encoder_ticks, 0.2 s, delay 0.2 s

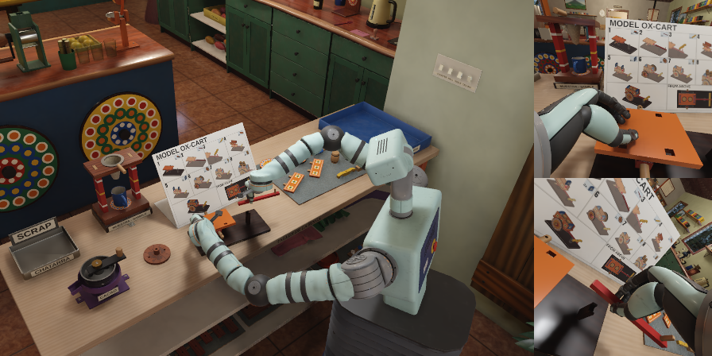R joints 120 27 -112 74 -125 96 -94, 619 -71 937, 2 -7 -100, 72 -69 6, 7, tips 13 30 105, 17 50 105, 3 51 105. L joints 67 34 -33 58 97 -54 40, 707 90 905, -5 -75 -66, -100 8 -1, 20, tips 13 -23 105, 18 -55 105, 4 -55 104. Torso joints 193. Base. Camera -68 1143 2088, 36 -71 -60, -88 -48 4
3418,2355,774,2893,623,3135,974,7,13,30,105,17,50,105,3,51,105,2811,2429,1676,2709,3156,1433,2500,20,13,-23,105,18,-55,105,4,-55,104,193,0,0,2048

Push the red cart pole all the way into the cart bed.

3365,2326,788,2849,599,3032,938,0,14,38,102,17,44,104,3,50,105,2810,2427,1674,2702,3157,1430,2499,20,13,-23,105,18,-56,106,2,-57,107,192,0,0,2048
